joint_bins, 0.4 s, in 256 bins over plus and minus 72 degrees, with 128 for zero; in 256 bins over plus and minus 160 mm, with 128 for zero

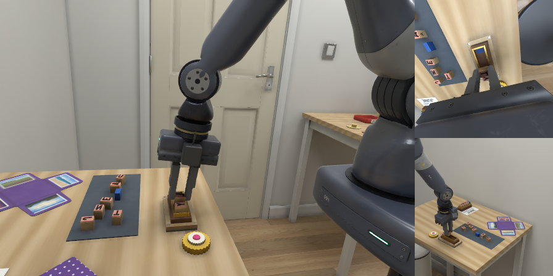R joints 19 41 106 5 26 70, 445 -125 56, 13 -1 -99, -99 6 -13, 21. Torso joints 526. Camera 540 346 322, -28 -91 -30, -96 27 6

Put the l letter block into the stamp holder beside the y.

127 131 124 124 136 133 23 128
